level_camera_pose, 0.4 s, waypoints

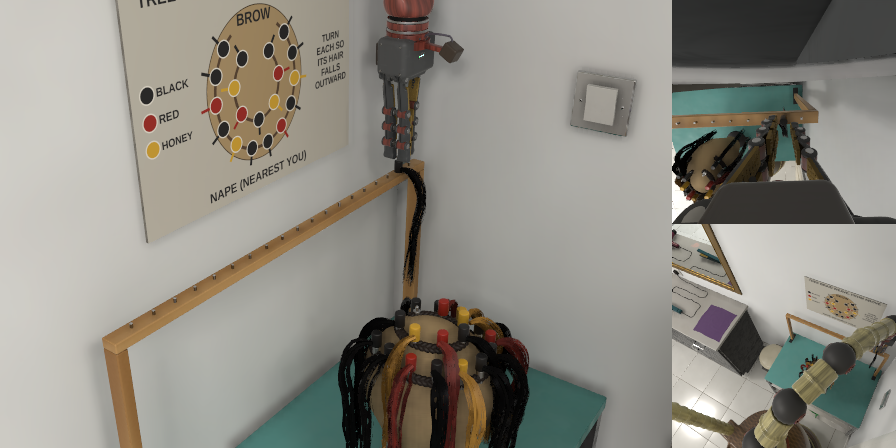R 107 445 1168, 0 100 0, 59 0 81, 20. Base. Camera 1543, 0 45 89, 100 0 0
R527611542500600500559500581020 B500500500

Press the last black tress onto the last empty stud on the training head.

hold
